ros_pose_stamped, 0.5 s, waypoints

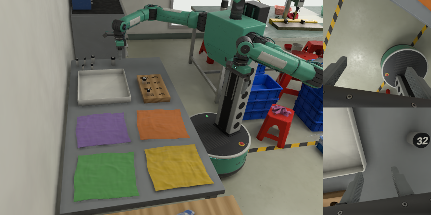R 664 -391 116, 0 0 -100, -35 -94 0, 52. L 439 427 257, 0 -1 -100, -1 -100 1, 110. Base. Camera 1424 1222 938, -47 -67 -57, -84 54 6
right_pose: {position: {x: 0.6639, y: -0.3910, z: 0.1157}, orientation: {x: -0.984, y: 0.177, z: -0.002, w: 0.001}}
right_gripper: {position: 0.0524}
left_pose: {position: {x: 0.4391, y: 0.4267, z: 0.2574}, orientation: {x: 1.000, y: -0.005, z: 0.001, w: 0.004}}
left_gripper: {position: 0.1100}
base: {forward: 0.0000, left: 0.0000, turn_left: 0.000}

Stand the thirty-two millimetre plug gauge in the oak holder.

right_pose: {position: {x: 0.6621, y: -0.4976, z: 0.0976}, orientation: {x: -0.984, y: 0.176, z: 0.000, w: 0.000}}
right_gripper: {position: 0.0554}
left_pose: {position: {x: 0.4392, y: 0.4264, z: 0.2575}, orientation: {x: 1.000, y: -0.005, z: 0.001, w: 0.003}}
base: {forward: 0.0000, left: -0.0001, turn_left: 0.000}
